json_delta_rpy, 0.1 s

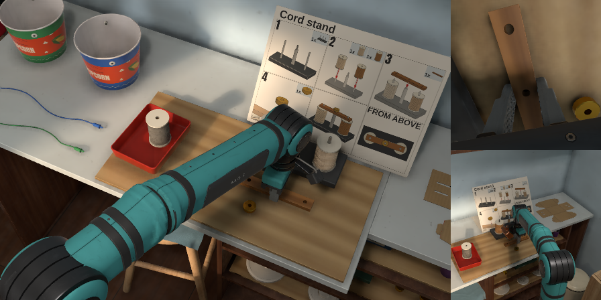R 663 32 23, 0 0 -100, -94 -35 0, 27. Camera 73 -390 1123, 42 43 -80, 72 -70 1

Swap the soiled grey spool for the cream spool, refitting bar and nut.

{"arm": {"position": {"x": 4.5, "y": 1.7, "z": 18.9}, "grip": 0.00}}
